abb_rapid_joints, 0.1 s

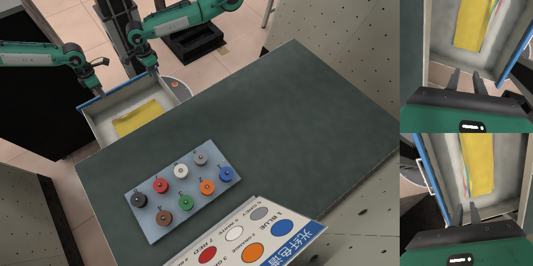R joints 7 60 -83 124 3 -63 -4, 198 -264 841, 18 1 -98, 98 -1 18, 18. L joints 39 13 -108 108 23 -87 23, 256 -29 860, 18 1 -98, -98 -10 -18, 32. Torso joints 875. Base. Camera 911 -200 1610, -36 22 -91, 56 83 -2
T_ROB_R: MoveAbsJ [7.2,60.1,-83.3,123.8,2.9,-63.4,-4.3], vmax, fine, tool0;
T_ROB_R: g_MoveTo 17.5;
T_ROB_L: MoveAbsJ [39.0,13.4,-108.2,108.1,23.3,-86.9,23.5], vmax, fine, tool0;
T_ROB_L: g_MoveTo 32.4;
Set_torso [874.8];
Set_base [0.0,0.0,0.0];

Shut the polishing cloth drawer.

T_ROB_R: MoveAbsJ [4.6,56.8,-84.7,124.3,0.8,-67.2,-2.9], vmax, fine, tool0;
T_ROB_R: g_MoveTo 14.5;
T_ROB_L: MoveAbsJ [40.8,19.6,-105.9,112.5,26.3,-85.8,24.5], vmax, fine, tool0;
Set_torso [875.7];
Set_base [-0.1,-0.3,0.0];
